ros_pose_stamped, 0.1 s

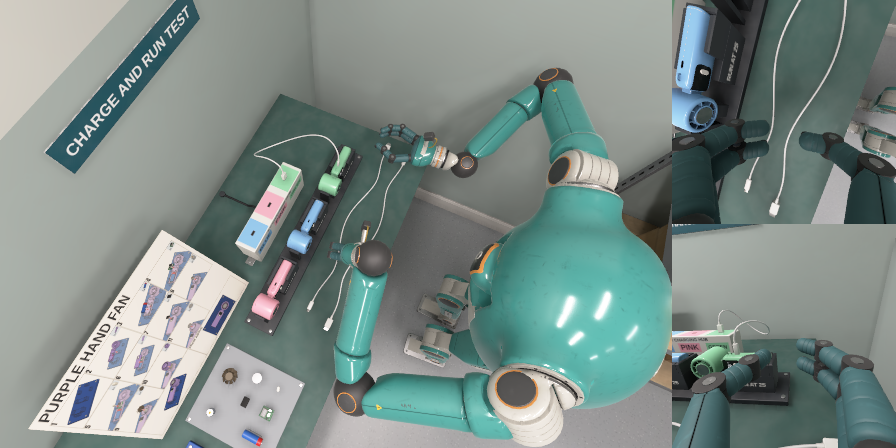R 499 -283 131, 100 7 0, 7 -100 0, 27, tips 0 -23 145, 12 22 146, -12 21 146. L 453 53 89, 24 -20 -95, -96 -22 -20, 28, tips 0 23 130, 12 -22 130, -12 -22 131. Base. Camera 394 303 1012, 13 -32 -94, -92 -40 1
right_pose: {position: {x: 0.4988, y: -0.2833, z: 0.1307}, orientation: {x: -0.705, y: -0.024, z: -0.708, w: 0.025}}
right_gripper: {position: 0.0274}
right_thumb: {thumb_x: 0.0000, thumb_y: -0.0229, thumb_z: 0.1454}
right_index: {index_x: 0.0115, index_y: 0.0216, index_z: 0.1464}
right_middle: {middle_x: -0.0115, middle_y: 0.0215, middle_z: 0.1464}
left_pose: {position: {x: 0.4526, y: 0.0532, z: 0.0891}, orientation: {x: -0.764, y: 0.626, z: -0.159, w: 0.000}}
left_gripper: {position: 0.0283}
left_thumb: {thumb_x: 0.0000, thumb_y: 0.0234, thumb_z: 0.1296}
left_index: {index_x: 0.0115, index_y: -0.0219, index_z: 0.1305}
left_middle: {middle_x: -0.0115, middle_y: -0.0222, middle_z: 0.1307}
base: {forward: 0.0000, left: 0.0000, turn_left: 0.000}

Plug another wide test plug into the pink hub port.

right_pose: {position: {x: 0.4987, y: -0.2835, z: 0.1309}, orientation: {x: -0.705, y: -0.024, z: -0.708, w: 0.025}}
right_gripper: {position: 0.0272}
right_thumb: {thumb_x: 0.0000, thumb_y: -0.0230, thumb_z: 0.1449}
right_index: {index_x: 0.0115, index_y: 0.0215, index_z: 0.1464}
right_middle: {middle_x: -0.0115, middle_y: 0.0214, middle_z: 0.1465}
left_pose: {position: {x: 0.4393, y: 0.0764, z: 0.0567}, orientation: {x: -0.728, y: 0.682, z: -0.072, w: 0.000}}
left_gripper: {position: 0.0282}
left_thumb: {thumb_x: 0.0000, thumb_y: 0.0235, thumb_z: 0.1296}
left_index: {index_x: 0.0115, index_y: -0.0215, index_z: 0.1303}
left_middle: {middle_x: -0.0115, middle_y: -0.0223, middle_z: 0.1306}
